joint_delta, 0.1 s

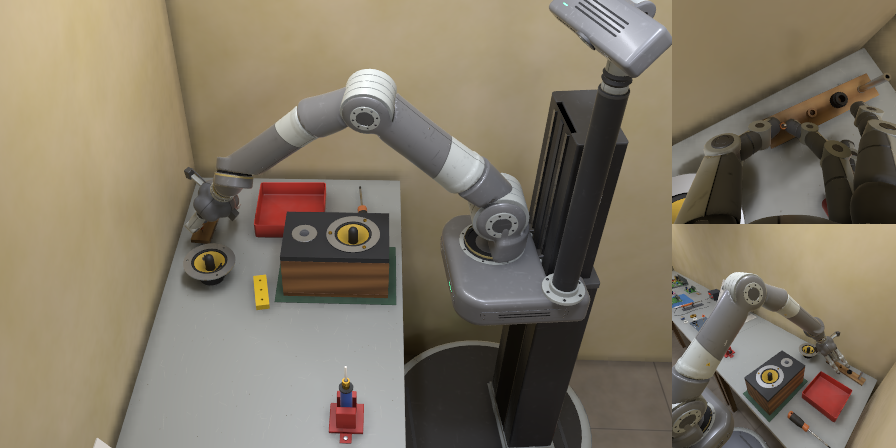R joints 3 41 -13 93 -34 22 135, 751 -236 56, 41 -38 -83, -61 -79 6, 4, tips 0 -16 175, 30 95 176, 0 11 178, -30 95 176. Torso joints 672. Base. Camera 450 1254 1331, -2 -75 -66, -100 5 -2

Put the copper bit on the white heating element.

R504462511507502533466496t500506497i500500500m500489496r500500500 B500500500
